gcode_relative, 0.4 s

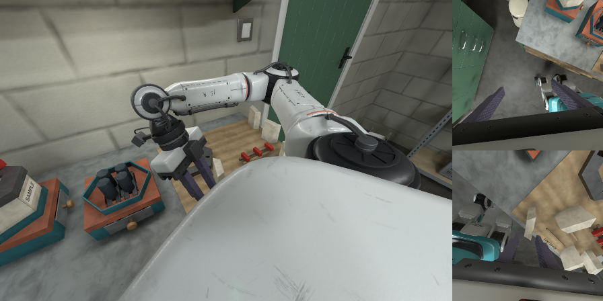R 271 -283 972, -39 -4 -92, 12 -99 0, 43. L 347 310 1256, 0 0 -100, 0 -100 0, 128. Base. Head -62 41. Camera 109 -75 1351, 35 -66 -66, -88 -47 0

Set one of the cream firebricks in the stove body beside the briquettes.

T1 G91 G1 X-1.6 Y-2.5 Z-0.1
